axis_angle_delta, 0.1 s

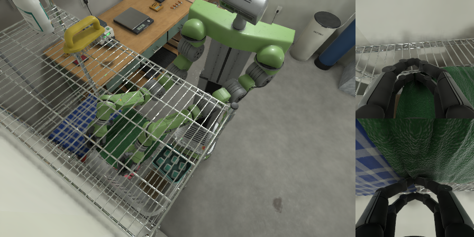R 744 -445 1140, 61 -15 -78, 24 97 0, 0, tips 18 -9 143, 18 7 143, -18 5 142, -18 -5 142. L 793 -240 1143, 77 -26 -59, -32 -95 0, 0, tips 18 4 146, 18 -5 147, -18 -7 145, -18 9 145. Camera 899 29 2078, -46 -14 -88, -41 91 7

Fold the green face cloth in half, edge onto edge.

right position: -1.5 0.2 2.5; rotation: -0.19 -0.93 -0.32 1.5; thumb: 0.0 2.7 -1.7; index: 0.0 -3.8 -2.8; middle: 0.0 -3.5 -2.6; ring: 0.0 3.5 -2.6
left position: -1.6 0.4 2.4; rotation: -0.31 -0.95 0.01 1.3; gripper: 0.0; thumb: 0.0 -3.4 -2.5; index: 0.0 4.7 -4.2; middle: 0.0 4.2 -3.4; ring: 0.0 -4.3 -3.4
